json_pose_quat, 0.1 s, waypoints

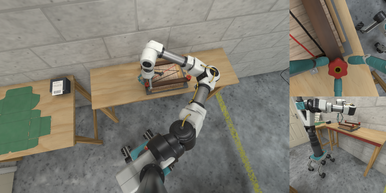R 438 -294 924, 0 0 -100, -25 97 0, 40, tips 0 -25 198, 24 14 199, -22 14 199. Base. Head -34 69. Camera 98 -41 1787, 30 -20 -93, -56 -83 0
{"arm": {"position": [0.438, -0.294, 0.924], "rotation": [0.001, 0.127, -0.992, -0.002], "gripper": 0.040, "thumb": [0.000, -0.025, 0.198], "index": [0.024, 0.014, 0.199], "middle": [-0.022, 0.014, 0.199]}, "base": [0.000, 0.000, 0.000], "head": [-0.599, 1.200]}

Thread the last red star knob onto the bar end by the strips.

{"arm": {"position": [0.438, -0.293, 0.924], "rotation": [-0.002, 0.412, -0.911, 0.001], "gripper": 0.042, "thumb": [0.000, -0.027, 0.198], "index": [0.024, 0.015, 0.199], "middle": [-0.024, 0.015, 0.199]}, "head": [-0.594, 1.200]}
